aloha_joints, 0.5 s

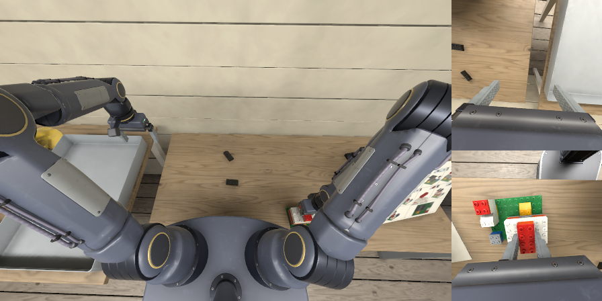R joints 10 34 -36 141 -49 -4 6, 224 -333 103, 0 0 -100, -10 99 0, 30. L joints 1 18 -14 98 -17 60 -6, 437 344 308, 0 0 -100, 0 100 0, 110. Torso joints 574. Base. Camera 43 2 835, 55 1 -83, 2 -100 0
[0.018, 0.321, -0.251, 1.708, -0.301, 1.052, -0.112, 1.00, 0.174, 0.592, -0.620, 2.464, -0.864, -0.077, 0.098, 0.28, 0.574, 0.000, 0.000, 0.000]

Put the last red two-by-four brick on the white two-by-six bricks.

[0.018, 0.321, -0.251, 1.709, -0.301, 1.051, -0.113, 1.00, 0.153, 0.661, -0.654, 2.453, -0.881, -0.139, 0.134, 0.00, 0.575, 0.000, 0.000, 0.000]
